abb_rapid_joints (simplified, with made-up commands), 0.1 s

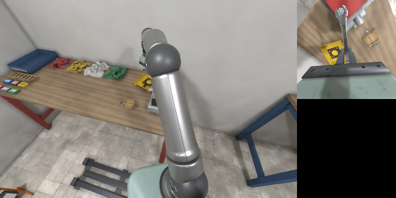R joints -13 37 -18 70 11 75 -35, 647 26 221, -1 0 -100, -51 86 0, 12. Torso joints 471. Head -10 48. Camera 11 137 680, 65 -11 -75, -17 -99 0
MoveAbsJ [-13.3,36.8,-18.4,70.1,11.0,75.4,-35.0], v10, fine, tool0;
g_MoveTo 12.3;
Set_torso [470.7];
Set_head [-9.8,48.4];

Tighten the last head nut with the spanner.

MoveAbsJ [-12.8,38.2,-20.3,68.2,12.0,76.4,-27.9], v100, fine, tool0;
g_MoveTo 0.4;
Set_head [-9.9,48.3];
